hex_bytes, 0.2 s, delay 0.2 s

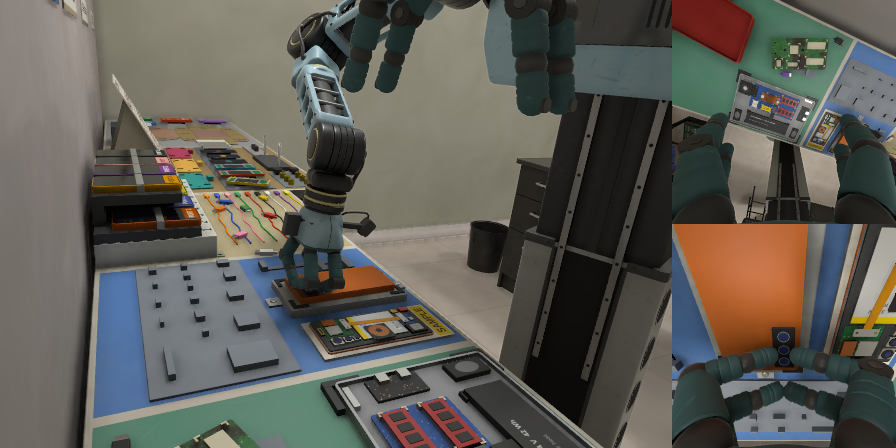R -23 331 640, -14 99 -7, 42 0 -91, 9, tips 19 -12 110, 19 13 109, -19 7 106, -19 -8 106. L 73 6 321, 0 100 0, -70 0 71, 112, tips 19 66 131, 19 -66 131, -19 -66 131, -19 66 131. Base. Camera 356, 2 32 95, 100 -7 0

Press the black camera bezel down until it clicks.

80A800835800800800FFF800800800800800800800800800800800800800800800800800800000800800800800800800800800800800800800800800800
